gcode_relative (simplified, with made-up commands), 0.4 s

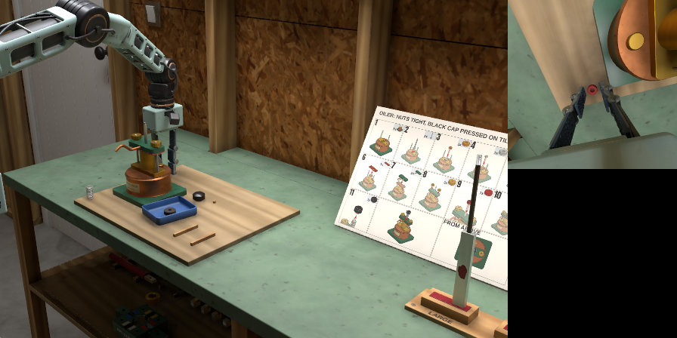R 664 173 34, -1 1 -100, -100 1 1, 34. Base. Camera -305 -1131 650, 66 66 -36, 70 -71 0

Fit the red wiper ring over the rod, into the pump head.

G91 G1 X0.0 Y0.0 Z0.0 A0.0 B0.0 C0.0 S1.1
